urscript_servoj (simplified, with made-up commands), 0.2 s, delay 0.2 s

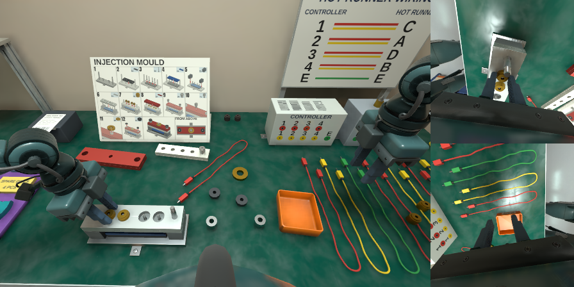R joints 110 70 -110 115 -84 87 -46, 399 -323 183, -1 -1 -100, -100 2 1, 38. L joints 100 72 -117 125 -89 63 -41, 347 247 91, 0 -24 -97, 100 -2 0, 25. Torso joints 374. Base. Head 0 43. Camera 112 0 528, 73 0 -68, 0 -100 0
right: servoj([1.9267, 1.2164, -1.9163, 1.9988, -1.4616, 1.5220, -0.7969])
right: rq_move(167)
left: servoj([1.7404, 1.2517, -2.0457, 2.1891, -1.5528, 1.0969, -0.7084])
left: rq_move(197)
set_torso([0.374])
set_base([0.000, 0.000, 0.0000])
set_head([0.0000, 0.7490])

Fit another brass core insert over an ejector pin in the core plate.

left: servoj([1.7369, 1.2547, -2.0480, 2.1885, -1.5579, 1.0928, -0.7114])
left: rq_move(167)
